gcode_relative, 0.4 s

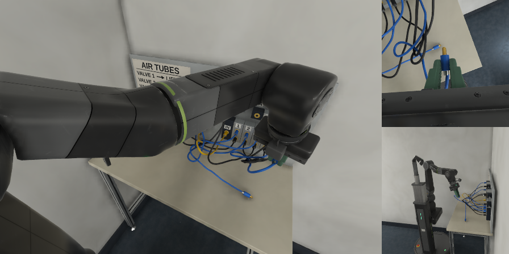R -199 -435 1097, -11 -34 -94, -95 30 0, 13. Base. Head -63 37. Camera -132 -78 1417, 36 -71 -60, -89 -45 0

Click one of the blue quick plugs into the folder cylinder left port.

G91 G1 X54.9 Y-81.4 Z-1.5 A-5.2 B1.6 C11.1 S0.4
